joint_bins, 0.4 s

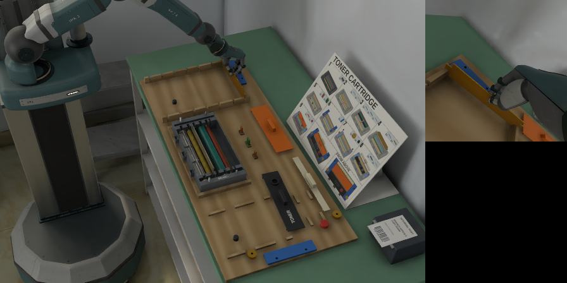R joints -89 58 79 5 -1, 54 691 66, 1 1 -100, 0 100 1, 0, tips 15 41 123, 24 51 125, 7 51 125. Torso joints 721. Base. Camera 1608 48 1386, -66 24 -71, 34 94 0

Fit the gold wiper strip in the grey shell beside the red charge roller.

128 104 150 128 128 0 128 128 128 128 128 128 128 128 128 128 128 128 128
